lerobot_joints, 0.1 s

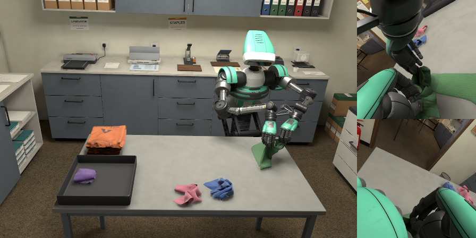R joints 72 24 -51 83 22 -93 69, 668 -156 125, 12 4 -99, 85 -52 8, 0, tips 16 48 121, 21 57 126, 4 54 124, -13 51 121, -28 52 109. L joints 89 17 -75 67 88 -52 -16, 633 -67 128, 8 -13 -99, -49 86 -15, 0, tips 17 -45 122, 19 -60 126, 4 -56 125, -13 -51 122, -28 -53 109. Torso joints 217. Base. Camera 1999 -1075 1012, -87 23 -44, 24 97 3
{"right_j1.pos": 71.9, "right_j2.pos": 24.4, "right_j3.pos": -50.8, "right_j4.pos": 83.1, "right_j5.pos": 21.5, "right_j6.pos": -93.0, "right_j7.pos": 68.9, "right_grip.pos": 0, "right_thumb_x.pos": 16.3, "right_thumb_y.pos": 47.9, "right_thumb_z.pos": 121.0, "right_index_x.pos": 21.0, "right_index_y.pos": 57.4, "right_index_z.pos": 125.6, "right_middle_x.pos": 4.1, "right_middle_y.pos": 54.2, "right_middle_z.pos": 124.1, "right_ring_x.pos": -12.7, "right_ring_y.pos": 50.5, "right_ring_z.pos": 121.3, "right_little_x.pos": -28.0, "right_little_y.pos": 52.5, "right_little_z.pos": 109.4, "left_j1.pos": 89.1, "left_j2.pos": 17.0, "left_j3.pos": -75.1, "left_j4.pos": 67.1, "left_j5.pos": 87.6, "left_j6.pos": -52.4, "left_j7.pos": -15.6, "left_grip.pos": 0, "left_thumb_x.pos": 17.2, "left_thumb_y.pos": -44.9, "left_thumb_z.pos": 121.7, "left_index_x.pos": 18.8, "left_index_y.pos": -60.4, "left_index_z.pos": 126.2, "left_middle_x.pos": 4.1, "left_middle_y.pos": -55.6, "left_middle_z.pos": 124.9, "left_ring_x.pos": -12.8, "left_ring_y.pos": -50.8, "left_ring_z.pos": 122.0, "left_little_x.pos": -27.9, "left_little_y.pos": -52.8, "left_little_z.pos": 109.1, "t1.pos": 217.2, "forward.pos": 0.0, "left.pos": 0.0, "turn_left.pos": 0.0}

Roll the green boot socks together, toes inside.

{"right_j1.pos": 68.6, "right_j2.pos": 26.5, "right_j3.pos": -50.7, "right_j4.pos": 87.7, "right_j5.pos": 21.6, "right_j6.pos": -93.4, "right_j7.pos": 70.0, "right_grip.pos": 0, "right_thumb_x.pos": 18.2, "right_thumb_y.pos": 67.8, "right_thumb_z.pos": 110.0, "right_index_x.pos": 20.3, "right_index_y.pos": 40.9, "right_index_z.pos": 119.1, "right_middle_x.pos": 4.2, "right_middle_y.pos": 48.8, "right_middle_z.pos": 121.7, "right_ring_x.pos": -12.7, "right_ring_y.pos": 51.3, "right_ring_z.pos": 121.3, "right_little_x.pos": -27.9, "right_little_y.pos": 52.5, "right_little_z.pos": 109.4, "left_j1.pos": 87.8, "left_j2.pos": 18.7, "left_j3.pos": -76.2, "left_j4.pos": 71.3, "left_j5.pos": 86.0, "left_j6.pos": -52.5, "left_j7.pos": -12.9, "left_grip.pos": 0, "left_thumb_x.pos": 18.8, "left_thumb_y.pos": -65.9, "left_thumb_z.pos": 110.8, "left_index_x.pos": 19.5, "left_index_y.pos": -39.9, "left_index_z.pos": 118.1, "left_middle_x.pos": 4.9, "left_middle_y.pos": -48.4, "left_middle_z.pos": 121.6, "left_ring_x.pos": -12.8, "left_ring_y.pos": -51.2, "left_ring_z.pos": 122.0, "left_little_x.pos": -27.8, "left_little_y.pos": -52.8, "left_little_z.pos": 109.1, "t1.pos": 217.2, "forward.pos": 0.0, "left.pos": 0.0, "turn_left.pos": 0.0}
